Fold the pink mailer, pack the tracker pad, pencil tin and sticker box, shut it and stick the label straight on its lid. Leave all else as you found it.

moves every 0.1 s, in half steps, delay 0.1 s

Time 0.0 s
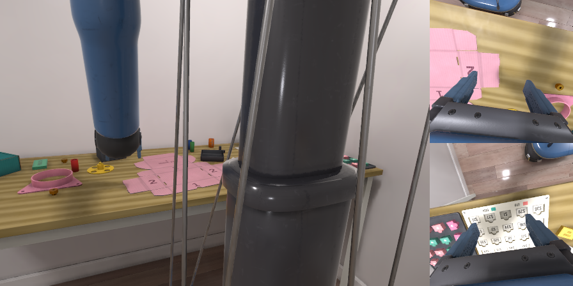C514 R614568511500600500407500462094e580524440 L422569460500600500407500462094e447532388

hold
B502498501
B507493505
B514486510
B520479514
B526474517
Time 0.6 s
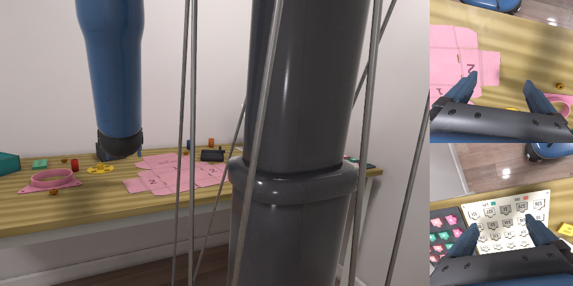C514 R613568520500600501408500460094e581524449 L422569464500600501408500460094e449532393

B530470520
B532467522
B533467522
B532468522
B529471520
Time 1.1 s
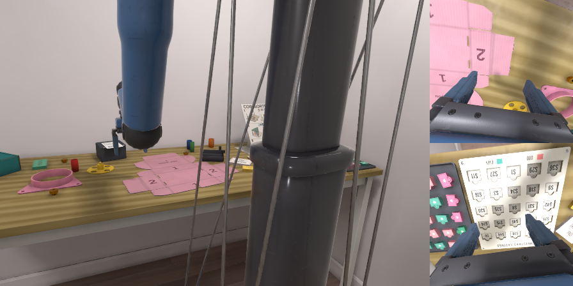C514 R609569551500600500412500453094e582524477 L424569480500600500412500453094e456532410

B525474518
B521479515
B516484511
R500496496 B509491506
hold
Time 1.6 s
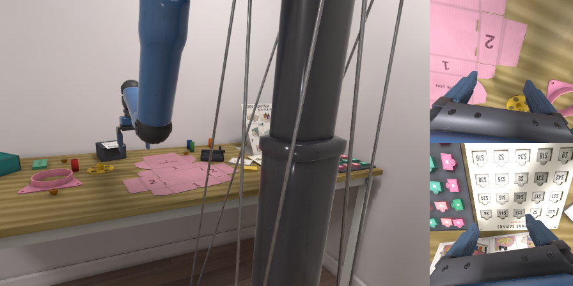C514 R605569570500600500414500448094e582524494 L423569490500600500414500448094e459532421

hold
hold
hold
hold
hold
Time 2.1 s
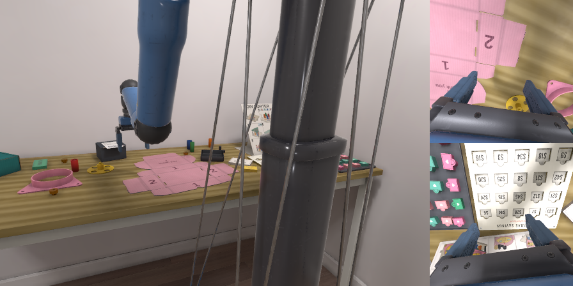C514 R604568569500600500414500448094e582524494 L423569488500600500414500448094e459532421

hold
hold
hold
hold
R500496500 L500496500
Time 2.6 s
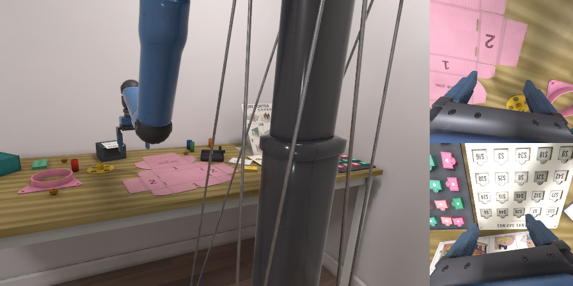C514 R605568569500600500414500448094e582524494 L423569489500600500414500448094e459532421

R500486500e500486500 L500486500e500486500
R500470500e500468500 L500468500e500468500
R500456500e500458500 L500456500e500458500
R501452498e500458500 L501454498e499458502
R501456498e500460500 L501456498e500460500
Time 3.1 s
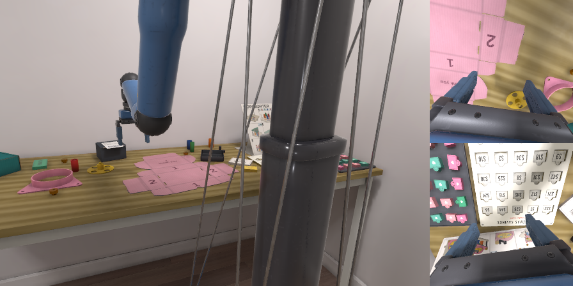C514 R605559569500600500414500448094e582516494 L423560489500600500414500448094e459524421

R500468500e500462500 L500468500e501462498
R500486500e500478500 L500486500e501478498
hold
L500500500
hold
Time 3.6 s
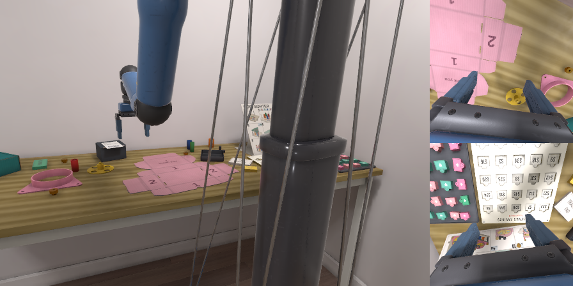C514 R605555569500600500414500448094e582511494 L423556489500600500414500448094e459519421

hold
R479500492500492500490 L492514510500500500460
R455502483500484500500 L485534522500500500460
R431504474500476500500 L481558529500500500460
R413504469500470500500 L481576529
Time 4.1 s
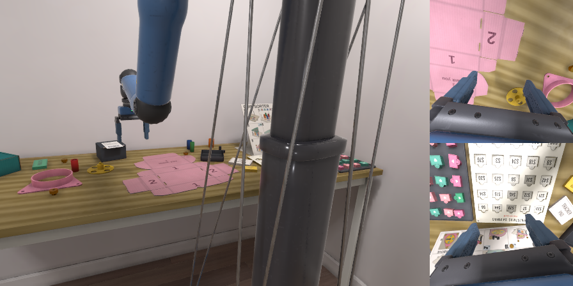C514 R596556566500600500421500439094e578514490 L421564493500600500414500448091e457517424

R404506466500468500500 L484588520502500501460
R403506463500466500500 L491594514502500501460
R403506463499466502500 L496594505502500501460
R403508463499466502500 L499586502502500501460
R403508463499466502500 L500572500502500501466
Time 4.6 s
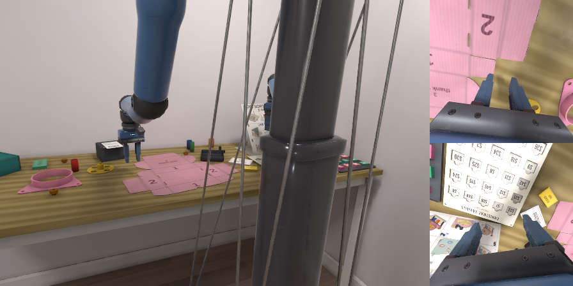C514 R569558556500600500444501417084e568519479 L418589497500600500415500448019e455515428

R403506463500466500500 L500552500
R403506463500464500500 L500528500
R403506463499466502500
R403506463499466502500 L500498500500500500500
R403506463499466502500 L500498500
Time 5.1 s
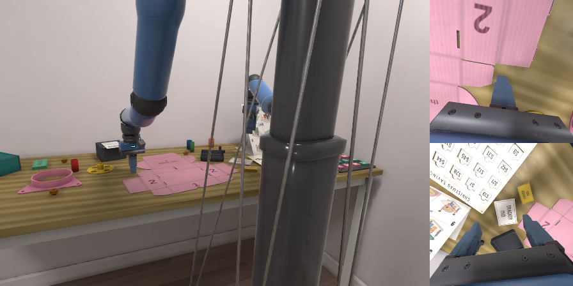C514 R541560546500600500475501403084e561522471 L418596497500600500414500448000e454514429

R402508465499466502500
R402508465500466500500
R403506463500466500500
R403506463499466502500
R402506465499466502500
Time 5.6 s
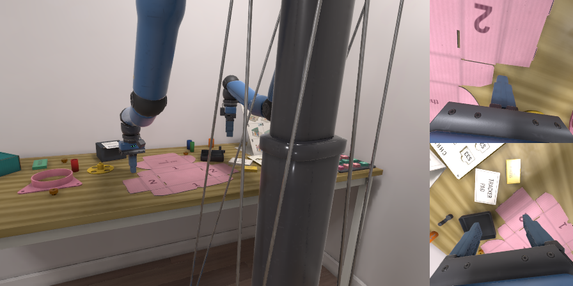C514 R514562537500600500508500400084e554521469 L418596497500600500414500448000e454514429

R402506465500466500500
R405506464500464500500
R405510464499464502500
R408524467499466502500
R413540469499468502500
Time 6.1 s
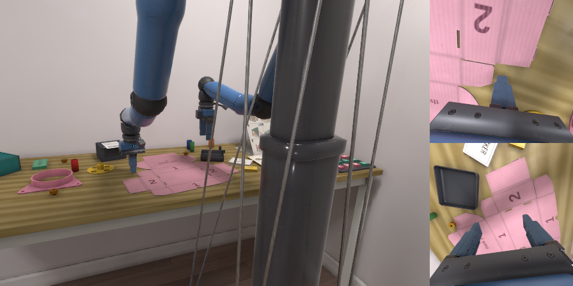C514 R487566527501600500540500409084e543518471 L418596497500600500414500448000e454514429

R429562473499476502500
R446580480499484502500
R468590488
R487592495
R498576499
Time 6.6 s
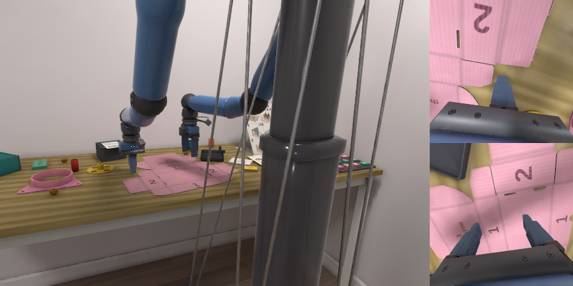C514 R474587522500600500552499415084e535515473 L418596497500600500414500448000e454514429

R502556501
R501530503
hold
hold
hold
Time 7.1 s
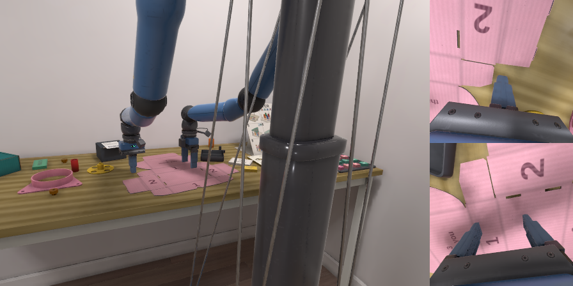C514 R474595522500600500552500415084e534514474 L418596497500600500414500448000e454514429

R501512498 L501508498
R499526497 L501518498
R498526499 L500522500
R500518500 L500518500
R500514500 L504512501
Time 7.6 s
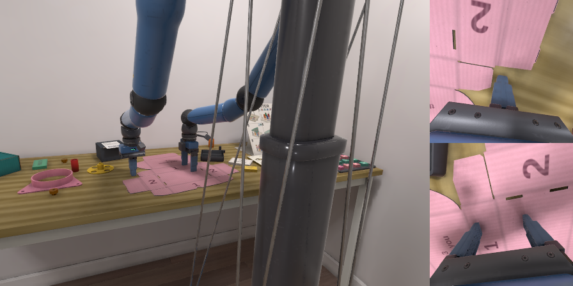C514 R474600522500600500552500415084e532513475 L418600496500600500415500448000e453513431

R501512498 L509506505
R501514498 L514504509
L513504511
L511504511
L508504507
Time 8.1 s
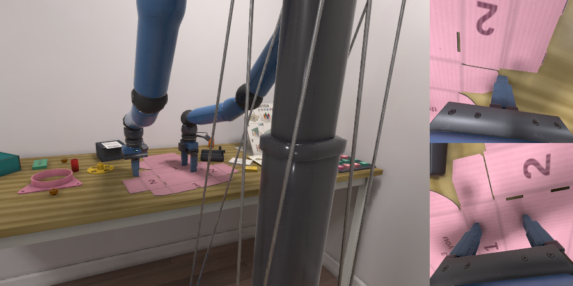C514 R474600522500600500552500415084e531512476 L420601498499600500415500448000e454512432

R501514498 L506498507
L506492507
L508486507
L508482507
L510476508
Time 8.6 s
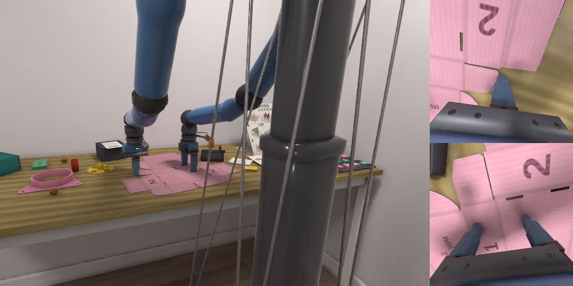C514 R474600522500600500552500414084e532513475 L421598498499600500415499448000e455513431

L514468509
L518464513
L526464516
L533466521
L538472525
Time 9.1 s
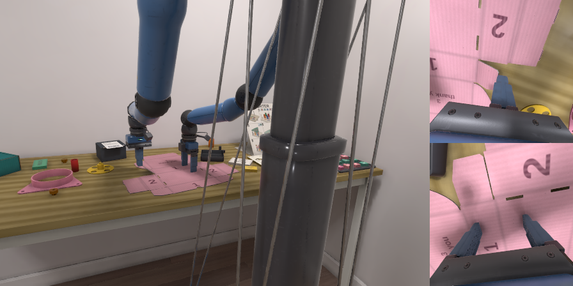C514 R474600522500600500552500414084e532513476 L426588501499600500415499448000e458515430

L543482529
L546488532
L546498532
L544510530
L541522526
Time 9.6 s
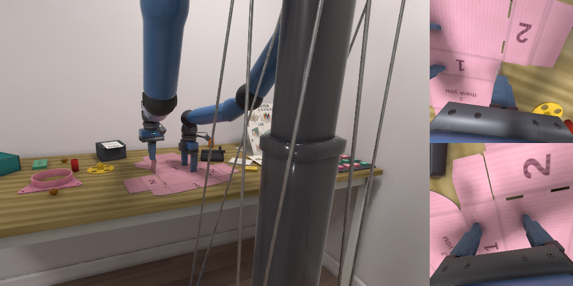C514 R474600522500600500552500414084e532513476 L438585509500600500414500448000e462513434

L534530523
L521538517
L512544509
L502540505
L499532502
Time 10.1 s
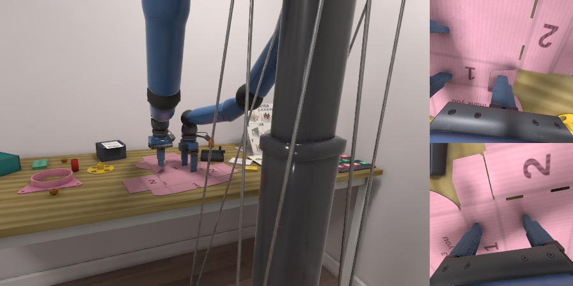C514 R474600522500600500552500414084e532513475 L444595512500600500414500448000e463510439

L497524501
L499518502
L499510502
hold
L502498494
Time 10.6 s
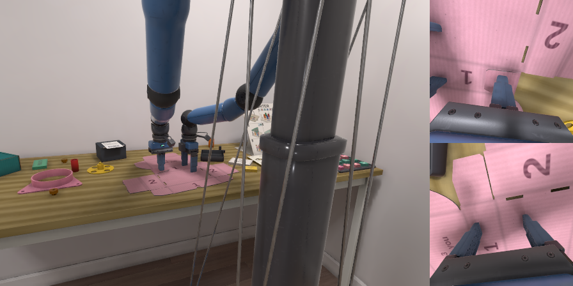C514 R474600522500600500552500414084e531512476 L444599512500600500415500448000e462509441

L510490485
L527484461
L539482446500502500500
L529488462500510500500
R503512499500500500460 L512494492498524499500
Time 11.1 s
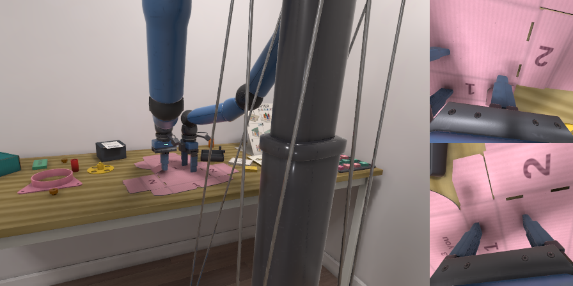C514 R474600522500600500552500414084e531512476 L451595503500600501413500451000e467517427

R506500500500500500460 L500500511498554499500
R511486504500504500460 L495506513500582500540
R523472517500526500500 L496506509500594500540
R537468527500552500460 L497504507500596500540
R547478535500576500460 L498504506500596500540
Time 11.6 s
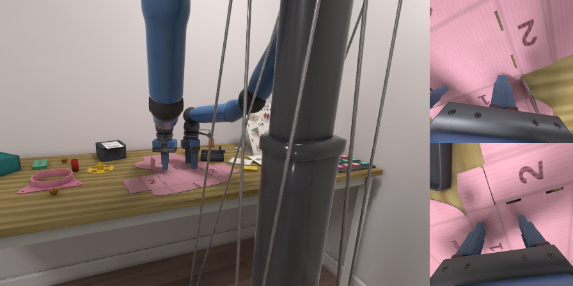C514 R479595526500600500533500406054e536515474 L450596505500600500402500522009e467516430

R551490541500592500460 L495504507500596500540
R551496545500600500460 L495506509500598500540
R549498546500600500500 L495508509500590500540
R550500544500600500500 L497512503500554500532
R551504541501598498500 L500516500500520500500
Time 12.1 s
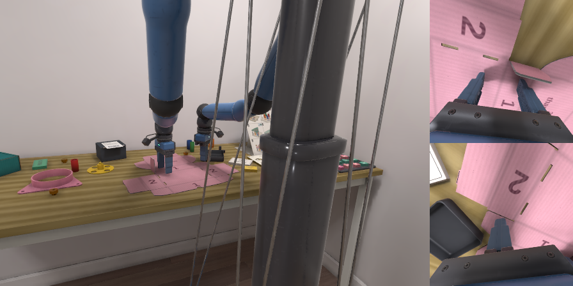C514 R493594538499600500444500417000e542516477 L449598507500600500447501585081e466514433

R545520534501578498500 L501518498
R535536526500552500500 L500520500
R520534514500526500500 L500514500
R505526504500508500500
R497514503
